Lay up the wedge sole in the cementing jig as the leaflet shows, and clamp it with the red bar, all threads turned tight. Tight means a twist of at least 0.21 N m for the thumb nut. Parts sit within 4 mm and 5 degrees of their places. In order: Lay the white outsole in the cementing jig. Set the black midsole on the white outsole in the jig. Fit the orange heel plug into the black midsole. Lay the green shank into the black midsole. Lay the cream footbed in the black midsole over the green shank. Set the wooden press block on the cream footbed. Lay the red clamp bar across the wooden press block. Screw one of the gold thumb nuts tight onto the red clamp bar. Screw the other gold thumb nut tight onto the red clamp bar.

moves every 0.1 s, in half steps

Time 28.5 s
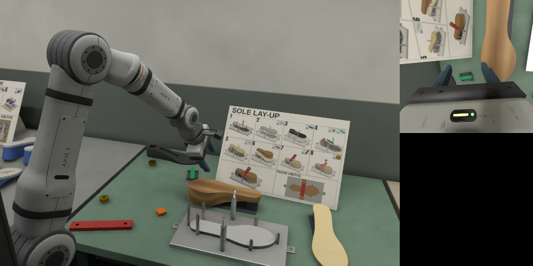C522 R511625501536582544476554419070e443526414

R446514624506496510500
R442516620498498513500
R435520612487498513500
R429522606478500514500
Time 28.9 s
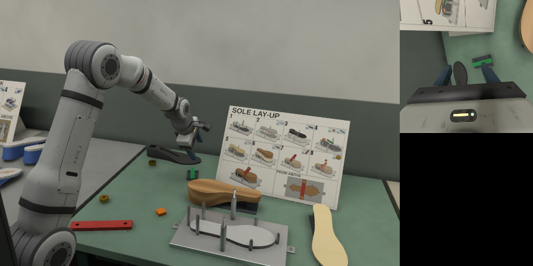C522 R500628526529585543473551418070e444533430

R426522601471502513500
R423524596465502512500
R421524590460504508500
R420524584459504506500
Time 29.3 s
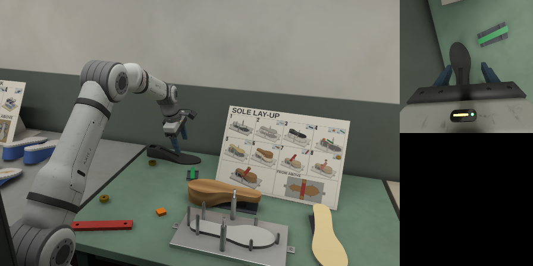C522 R484633547522596520468526409070e442549452

R426522571464504503500
R435520558471504502500
R447518544477502500500
R460520534484500500500
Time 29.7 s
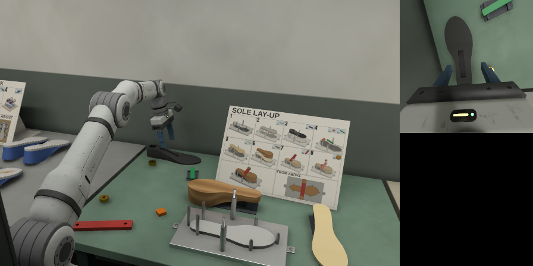C522 R470638561520598496465504406070e438575472

R477514521491500501500
R491506508
hold
hold
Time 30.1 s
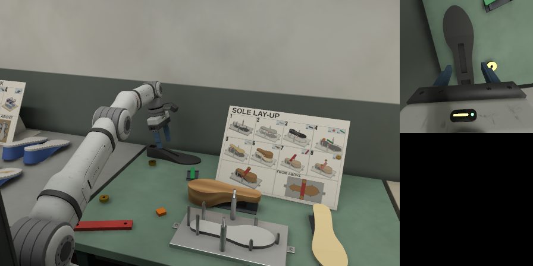C522 R467640563520598492465500406070e437585477

hold
hold
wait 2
R501500502
R502510503
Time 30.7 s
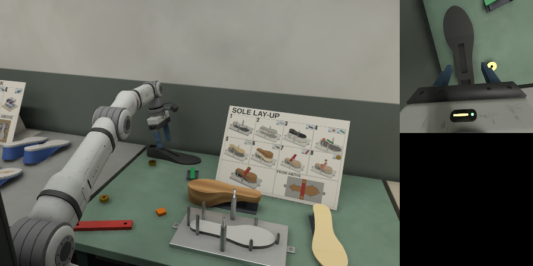C522 R467640563520598493465500406070e437585477

R504522507500502500495
R504534507
R503542505
R502538503500500500495
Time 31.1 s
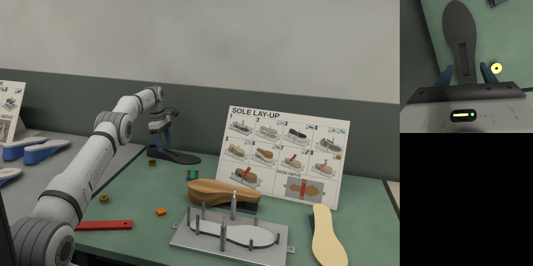C522 R468646565519598492464500407065e438589478

R503534501
R502528499
R499518498
R500508500
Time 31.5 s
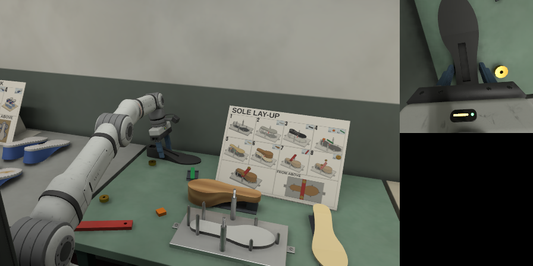C522 R468652565519598492464500407060e438591479

hold
R500500500
hold
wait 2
R500500500500500500496
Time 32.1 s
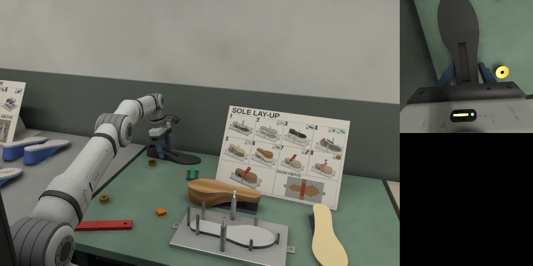C522 R468653565519598492464500407060e438591479

hold
hold
R499498498500500500496
hold
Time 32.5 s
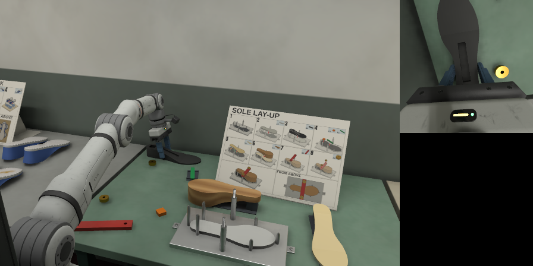C522 R468653565519598492464500407052e438591479

R500498500500500500496
hold
R502500499500500500496
hold
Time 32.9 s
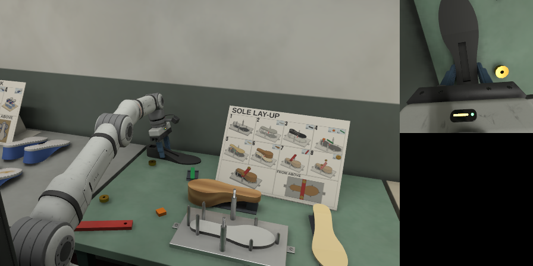C522 R468653565519598492464500407048e438591479

R502500499500500500496
R500500500
R500500500500500500496
R500500500500500500505
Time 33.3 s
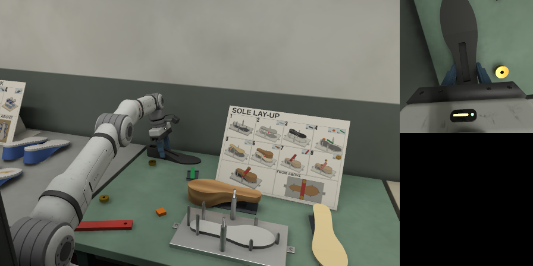C522 R468653565519598492464500407044e438591479

hold
R500500500500500500505
hold
R500500500500500500505
hold
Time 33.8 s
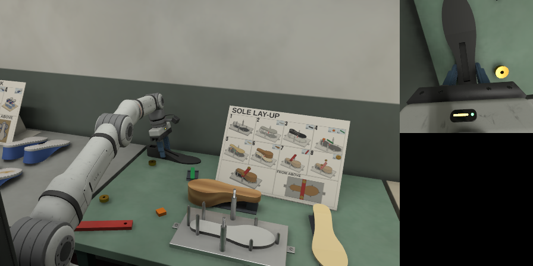C522 R468652565519598492464500407040e438591479

R500500500500500500505
R500490496
R503472489502500499500
R508452471503502498505
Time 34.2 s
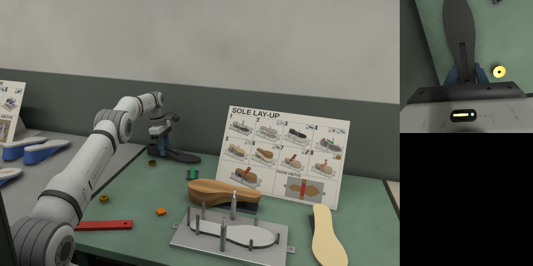C522 R469649563520598493464500407038e438587478

R514440447505504497500
R520434422505504497500
R526432404507506496500
R530438395508506498505
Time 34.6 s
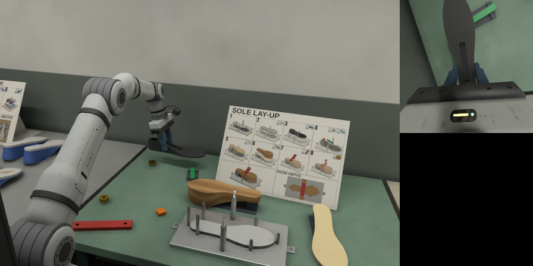C522 R473636546523597497461506408037e438560463

R532442391508506498500
R534448390505506497500
R537452388505506497500
R542456388503506498500
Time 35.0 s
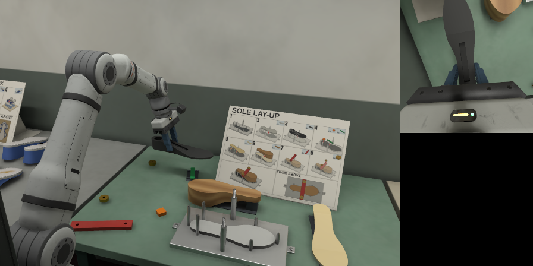C522 R480625523525597502457512410037e438539442

R545460386503504498500
R546466388502504499500
R548470387
R551472387500502500500
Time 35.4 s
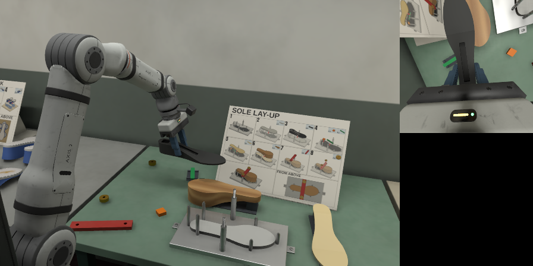C522 R490618499525597503455514412037e437528422

R551476384499502498500
R551480384497502499500
R551484384
R551488384496502500500
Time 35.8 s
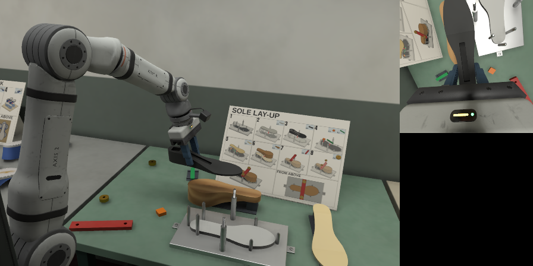C522 R500614474525597502455514412037e435522406

R551492384494500501500
R554506385490498503500
R556522389490494506500
R553540402490490506500
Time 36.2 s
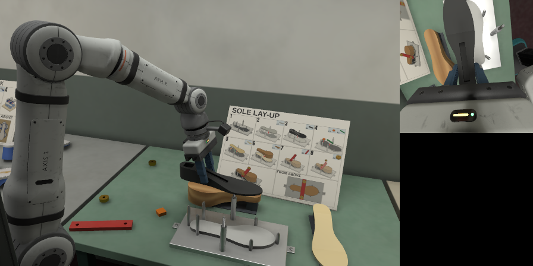C522 R510617450522598498457507410037e434520397

R547554423491488508500
R537558445491488508500
R527552467492490507500
R515534482495494503500
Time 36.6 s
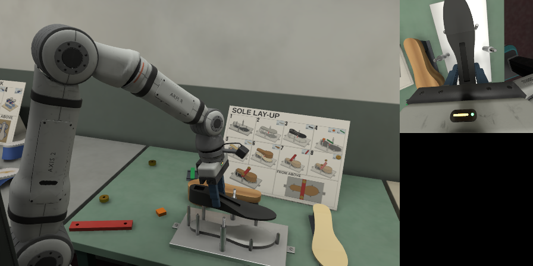C522 R517628439517598494464500407037e441522398

R506514494498496501500
R502502499
hold
hold
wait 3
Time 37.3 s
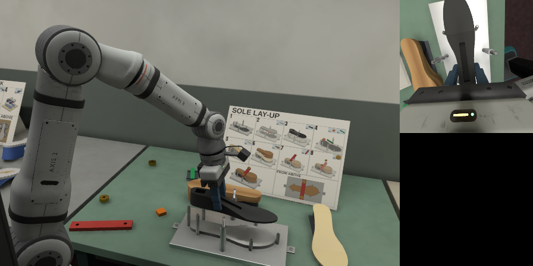C522 R518629439517598494465500406037e442522399

R502514499498502501500
R503528501
R501536502498502501500
R498536501
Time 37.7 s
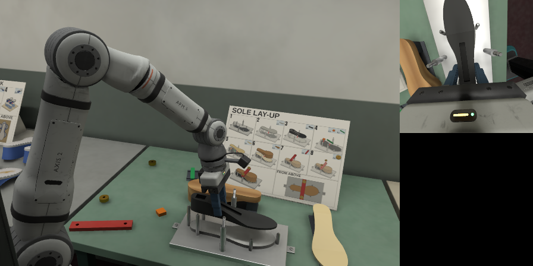C522 R518635439516598492464499407037e445523401

R497538499
R500538500
R500538500
R500536500499500498500
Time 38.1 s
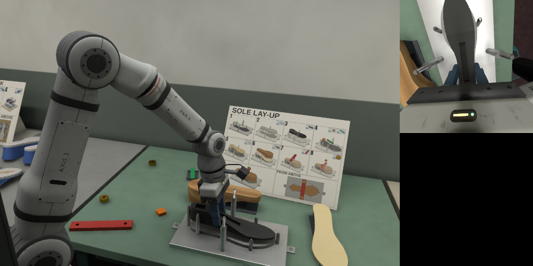C522 R518643439516598492464499407037e449525404

R500530500500500496500
R498520501499500494500
R497510499
hold
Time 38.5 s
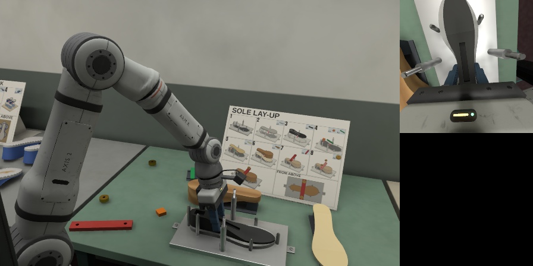C522 R518647439519598491464499407037e451526406

hold
R500502500500500500519
hold
hold
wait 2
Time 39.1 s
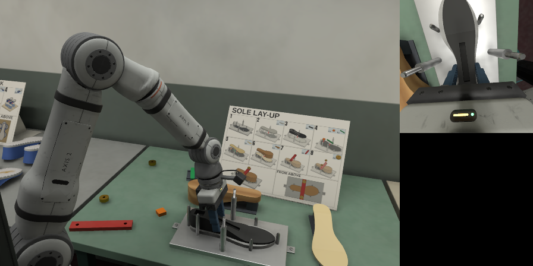C522 R518647439520598492464499407044e451526406

R500500500
hold
hold
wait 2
R500480500
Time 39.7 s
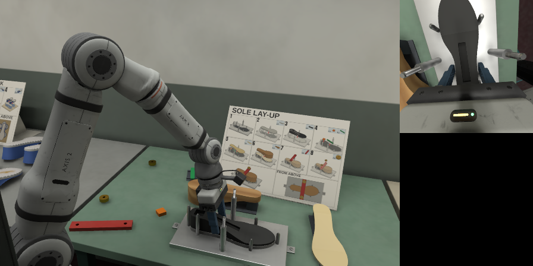C522 R518647439519598492464499407056e451526406

R500456500
R495432503502496499500
R488420512505490497496
R470430528514478489500
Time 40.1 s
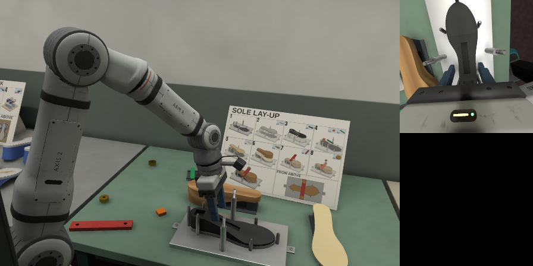C522 R516635440521598494467501406056e443523401

R451448539524466481500
R439468549527458479496
R429482553524454478500
R413498557512448486496
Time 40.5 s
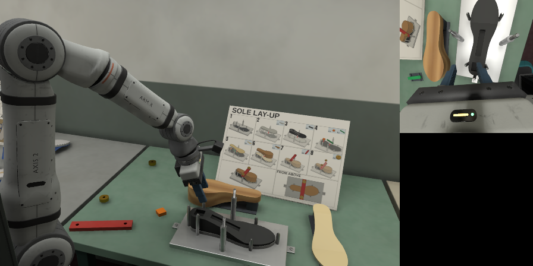C522 R504627450533593518496520402048e427519390

R400510559498442492500
R397526553480442503500
R401540546468448510500
R416552535468458513500
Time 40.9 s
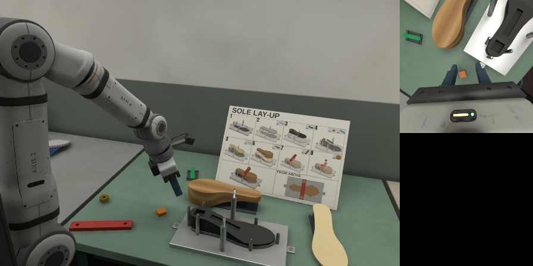C522 R484631461525595520536510407044e425519391

R434560526473466509500
R459556513483478506500
R478546506492488502500
R492526502
